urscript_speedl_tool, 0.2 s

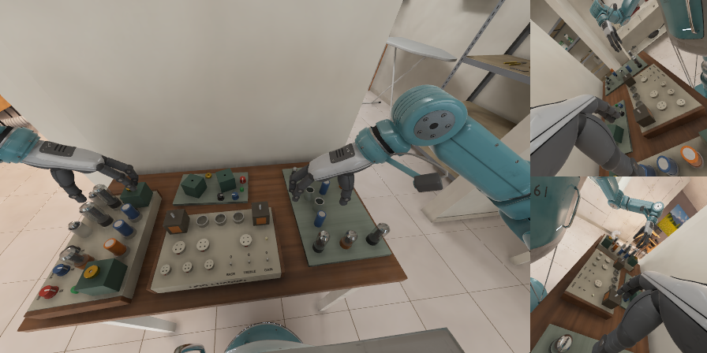R 119 320 239, 0 100 0, -99 0 15, 89, tips 15 -5 124, 21 98 126, 4 99 125. L -366 327 263, 0 100 0, -92 0 -38, 89, tips 15 5 124, 21 -98 126, 4 -99 125. Base. Head -6 47. Camera 551, 0 73 69, 100 0 0

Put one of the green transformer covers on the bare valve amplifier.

speedl(in_tool([-0.155, -0.035, 0.036, -0.01, 0.00, 0.44]), a=5) # right
rq_move(74) # right
set_thumb([0.001, 0.042, 0.000]) # right
set_index([0.000, -0.038, 0.000]) # right
set_middle([0.000, -0.036, 0.000]) # right
speedl(in_tool([-0.084, -0.119, 0.094, -0.01, 0.01, -0.61]), a=5) # left
rq_move(63) # left
set_thumb([0.001, -0.035, 0.003]) # left
set_index([0.000, 0.023, 0.003]) # left
set_middle([0.000, 0.012, 0.000]) # left
set_base([0.000, 0.000, 0.00])
set_head([0.00, 0.00])
